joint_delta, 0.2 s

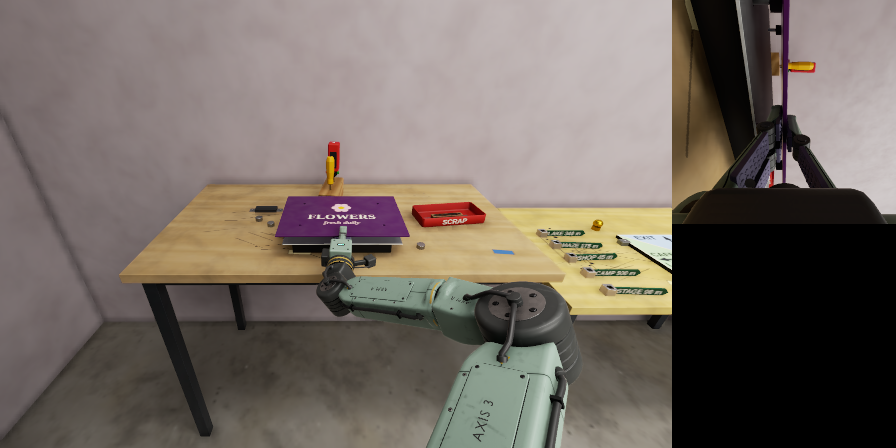R joints 45 101 -115 97 -12 -58 33, 991 -32 79, 100 -8 3, -3 0 100, 4. Torso joints 617. Base. Camera 248 -1 514, 88 -1 -48, -1 -100 0

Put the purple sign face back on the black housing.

R500490498499480491506496 B500500500
